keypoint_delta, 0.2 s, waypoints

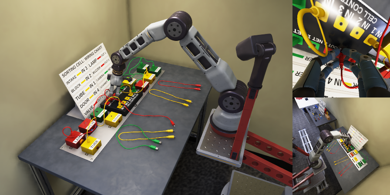R -210 854 1182, -23 97 -1, 5 1 -100, 4, tips 18 -10 147, 18 10 147, -18 12 147, -18 -12 147. Base. Camera 930, -1 60 80, 100 2 0

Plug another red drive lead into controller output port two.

R500510500504500500504500500i500500500m500473487r500527487 B500500500
